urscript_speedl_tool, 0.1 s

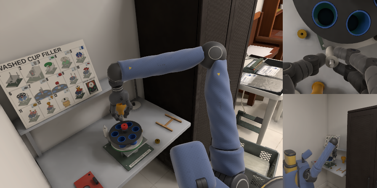R -179 688 855, -2 100 0, -92 -2 -39, 11, tips 0 -17 177, 15 15 178, -15 16 178. Base. Camera 838, -5 54 84, 100 10 0

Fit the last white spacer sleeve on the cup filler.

speedl(in_tool([-0.001, -0.001, 0.028, 0.00, 0.00, 0.00]), a=5)
rq_move(255)
set_thumb([0.000, 0.000, 0.000])
set_index([0.000, 0.000, 0.000])
set_middle([0.000, 0.000, 0.000])
set_base([0.000, 0.000, 0.00])
